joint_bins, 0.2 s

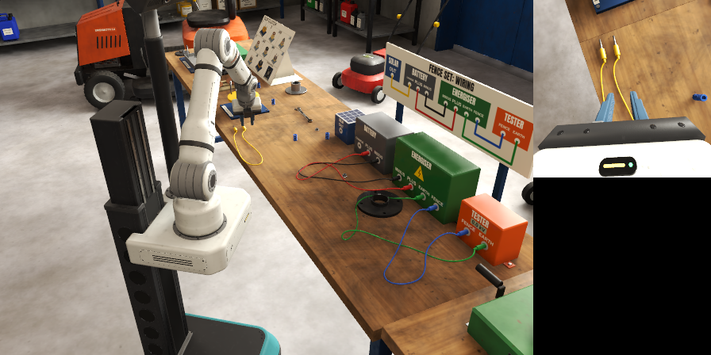R joints -90 34 100 22 25 -40, 21 632 946, -16 39 -91, 93 38 0, 28. Torso joints 495. Base. Camera 608 -1095 1801, -24 82 -53, 96 26 -5

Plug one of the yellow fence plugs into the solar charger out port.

118 142 105 122 138 131 66 128 128 128 128
